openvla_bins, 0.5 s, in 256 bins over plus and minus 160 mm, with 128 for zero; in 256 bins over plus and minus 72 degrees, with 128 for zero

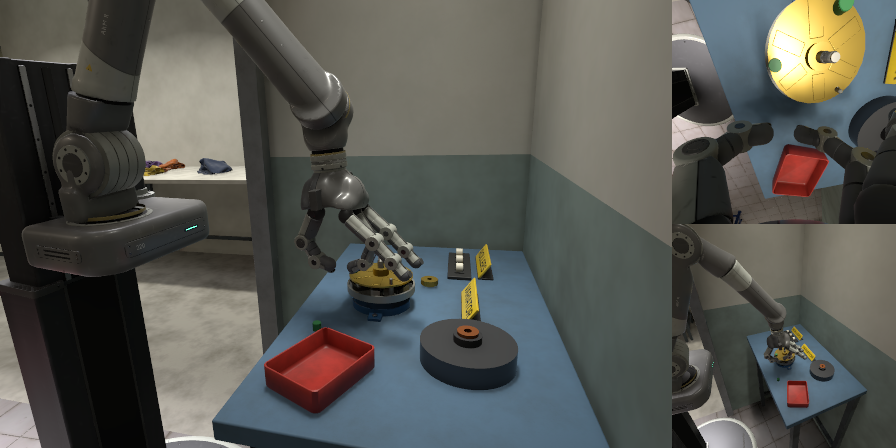R 10 80 732, 12 97 22, 88 0 -48, 23, tips 0 -24 158, 30 124 157, 0 22 161, -30 124 157. Base. Camera 361, -4 -96 -26

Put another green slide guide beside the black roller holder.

198 91 179 129 142 132 38 128 128 128 128 128 128 128 128 128 128 128 128 128 128 128
